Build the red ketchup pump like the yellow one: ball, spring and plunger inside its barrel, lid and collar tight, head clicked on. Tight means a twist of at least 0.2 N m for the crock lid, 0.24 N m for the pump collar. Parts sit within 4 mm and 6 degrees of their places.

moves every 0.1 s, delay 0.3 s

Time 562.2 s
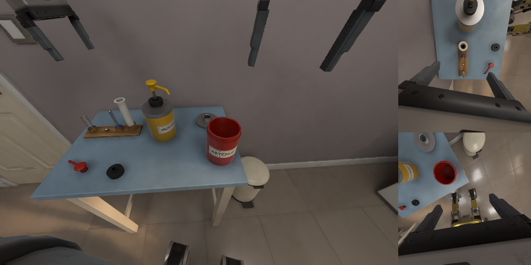C544 R540521312500600500598500479110e593499276 L407529365515599500490501400110e409498297

L484503499499491505500
L491502500500495504500
hold
hold
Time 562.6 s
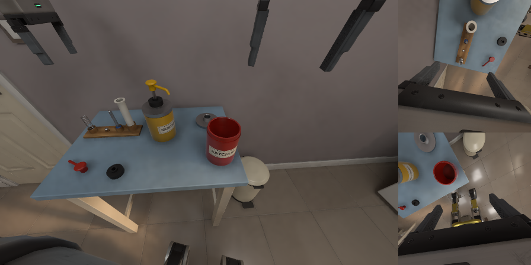C544 R540521312500600500598500479110e593499276 L395531364502600500512500401110e408499297

hold
R505500491e508495492 L500510499500500500460
R511500480500499500500e517491482 L500522499500500500460e483511494
R517500468e525486470 L499534499500500499460e480519493
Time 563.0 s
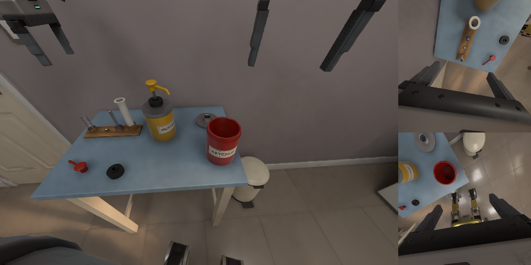C544 R540521312500600500598500479110e593499276 L394532364500600500515500401110e408499297

R521500461500499500500e529484460 L499542500500500499462
R523499456500498500500e529484454 L500547500500500500500
R524499454500497500500e527488452 L501547499e484522495
R524500455e525498457 L500540500
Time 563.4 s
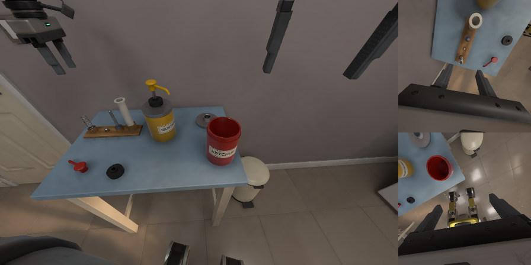C544 R546521302500600500598500480110e600495268 L394543364500600500515500401040e402503295

R524500456499498500500e524507463 L500530500
R523500456499498500500 L500517500
R522499458499498500500 L500507500
R518499466
